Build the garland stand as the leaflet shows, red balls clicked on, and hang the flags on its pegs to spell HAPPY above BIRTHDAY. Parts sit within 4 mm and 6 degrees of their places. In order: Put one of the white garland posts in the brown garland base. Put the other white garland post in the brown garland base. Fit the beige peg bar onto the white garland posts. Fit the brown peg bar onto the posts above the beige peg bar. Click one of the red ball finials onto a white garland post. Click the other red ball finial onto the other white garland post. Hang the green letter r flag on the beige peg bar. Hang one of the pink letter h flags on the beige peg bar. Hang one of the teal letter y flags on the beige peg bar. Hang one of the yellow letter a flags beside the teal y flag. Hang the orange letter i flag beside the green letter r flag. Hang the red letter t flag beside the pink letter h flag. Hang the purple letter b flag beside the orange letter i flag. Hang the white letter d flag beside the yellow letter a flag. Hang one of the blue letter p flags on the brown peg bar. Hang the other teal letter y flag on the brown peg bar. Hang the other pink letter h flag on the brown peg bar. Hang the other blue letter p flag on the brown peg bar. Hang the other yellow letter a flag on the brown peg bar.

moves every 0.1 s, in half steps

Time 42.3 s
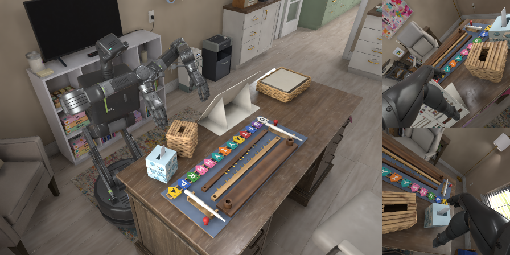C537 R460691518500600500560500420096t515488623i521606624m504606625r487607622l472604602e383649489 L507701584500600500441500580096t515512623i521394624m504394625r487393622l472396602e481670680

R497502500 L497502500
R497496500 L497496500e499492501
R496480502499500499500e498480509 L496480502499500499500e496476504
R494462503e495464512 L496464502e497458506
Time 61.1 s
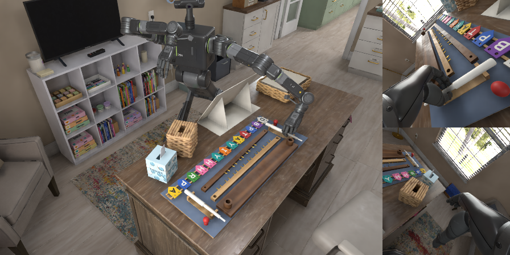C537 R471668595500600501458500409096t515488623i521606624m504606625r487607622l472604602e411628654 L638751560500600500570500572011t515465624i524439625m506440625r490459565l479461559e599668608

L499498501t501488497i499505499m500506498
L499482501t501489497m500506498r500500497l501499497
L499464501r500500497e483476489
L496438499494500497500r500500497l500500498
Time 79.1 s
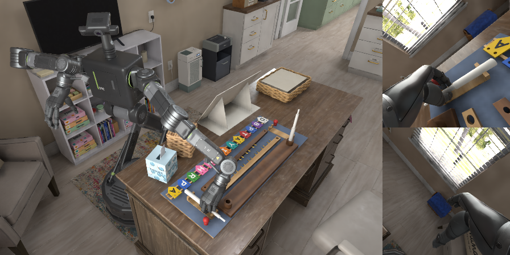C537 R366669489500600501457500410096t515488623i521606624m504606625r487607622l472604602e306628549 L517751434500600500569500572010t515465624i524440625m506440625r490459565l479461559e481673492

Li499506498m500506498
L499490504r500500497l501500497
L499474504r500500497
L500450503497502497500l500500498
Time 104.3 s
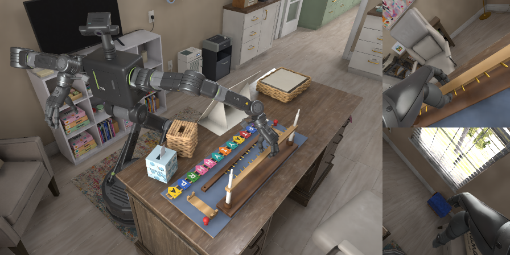C537 R366668489500600500457500410096t515488623i521606624m504606625r487607622l472604602e306628549 L586720488498600500426499568029t514469624i523425625m506425625r490457556l479462554e500642510

Li500502500m500501500
Lt501507500i500503500m500503500r500502504l500500502
L497492500t501507500r500501504
L496472502t501506500r500502507l500499504
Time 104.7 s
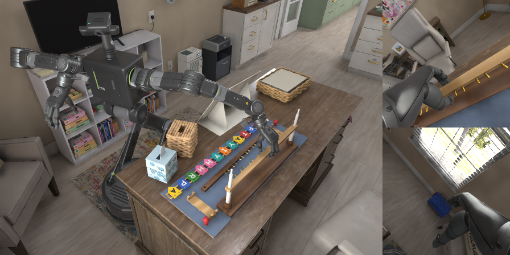C537 R366668489500600500457500410096t515488623i521606624m504606625r487607622l472604602e306628549 L586719487498600500426499567034t515476624i523428625m506427625r490458559l479462556e500641510

L482460516t500503500
L458462540r500500504l500499503
L429476554500508500500r500500502
L404492551500522500500r500500502
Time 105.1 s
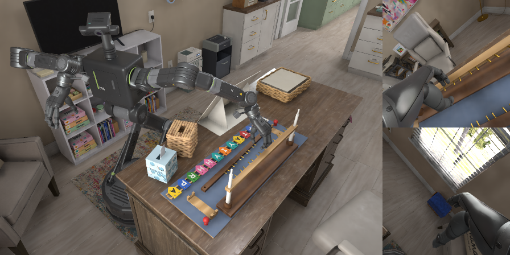C537 R366668489500600501457500410096t515488623i521606624m504606625r487607622l472604602e306628549 L578713494498600499427499569035t515478624i523428625m506427625r490459564l479461559e494632509

L399508530500538500500
L411518499500552500500r500500501
L420524478501560501500e495480512
L427524470501562501500
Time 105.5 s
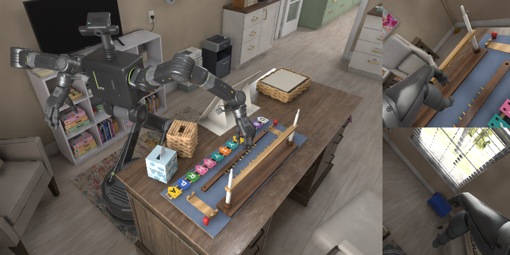C537 R366668489500600501457500410096t515488623i521606624m504606625r487607622l472604602e307628549 L557716495499600500459499591036t515478624i523428625m506427625r490459565l479461560e489624511

L427524468500560500500
L427522468500560500500
L427522468499560501500
L428520469499560501500
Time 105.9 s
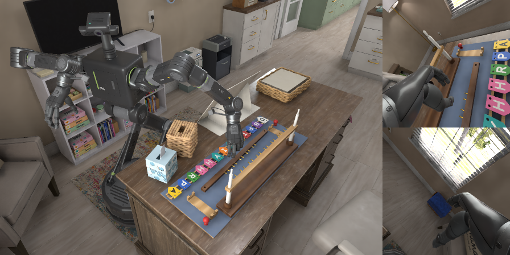C537 R366668489500600500457500410096t515488623i521606624m504606625r487607622l472604602e306628549 L544720489499600500496500600036t515478624i523428625m506427625r490459565l479461560e489623511

L428522469499560501500
L428522469499560499500
L429522470499558499500
L432520470500558500500
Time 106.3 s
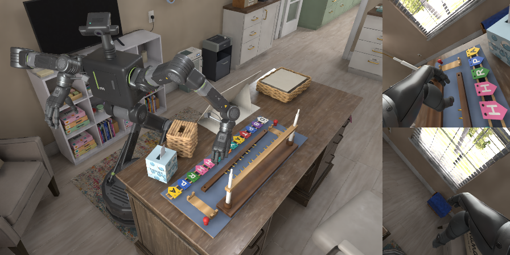C537 R366668489500600500457500410096t515488623i521606624m504606625r487607622l472604602e306628549 L528725482500600500544500590036t515478624i523428625m506427625r490459565l479461560e488624509

L441520473500558500500
L452522478500560500500
L464522483499560501500
L474522490499558501500
